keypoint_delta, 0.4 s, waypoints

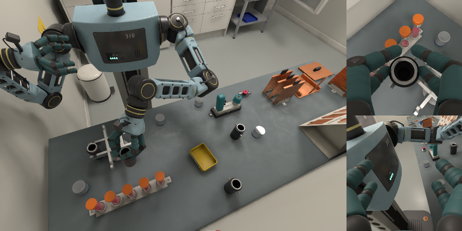R -336 354 480, 90 16 41, 35 29 -89, 85, tips 19 -51 131, 19 51 131, -19 51 131, -19 -51 131. L -141 514 199, -29 70 -65, -91 1 41, 11, tips 19 17 128, 19 -11 126, -19 -29 131, -19 29 131. Base. Camera 1541, 3 82 57, 100 -4 0

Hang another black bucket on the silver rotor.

R499500500503502496499499504t500500500i500500499m500500499r500500499 L446533517499499501490499503t500500500i500500500m500519495r500481494
